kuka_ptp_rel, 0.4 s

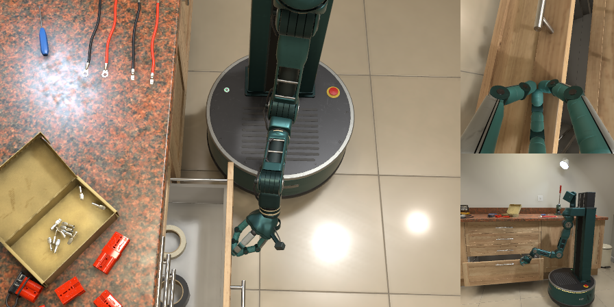R joints 9 8 98 7 -70 72, 563 -142 406, 53 -62 -57, -28 -77 57, 3, tips 0 -11 152, 9 5 152, -6 4 151. Torso joints 240. Camera 1060 -140 2096, -43 -2 -90, -3 100 0

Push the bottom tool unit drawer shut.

PTP_REL {A1 12.15, A2 3.80, A3 -5.19, A4 7.29, A5 -0.81, A6 -12.50}
GRIP(12.1)
SET_middle({middle_x -2.1, middle_y 2.0, middle_z 1.0})
